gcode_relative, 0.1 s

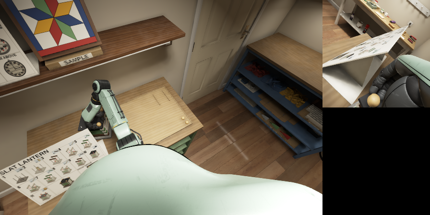R 580 221 189, 0 0 -100, -37 93 0, 24, tips 19 35 148, 30 78 150, 8 78 150, -13 48 80. Base. Camera 99 -22 936, 52 -18 -83, -33 -95 0

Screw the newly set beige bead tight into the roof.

G91 G1 X0.0 Y0.0 Z0.0 A0.0 B0.0 C0.0 S24.7
